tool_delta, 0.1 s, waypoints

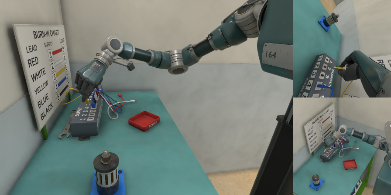R -216 246 562, -46 89 -3, -8 -8 -99, 0, tips 16 39 124, 17 56 125, 6 45 63, -10 43 56, -22 42 51. Base. Camera 1194, 2 39 92, 100 -4 0

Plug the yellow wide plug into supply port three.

R508480519484491485500t504526488i504476488m500499500r501499500l501498501 B500500500
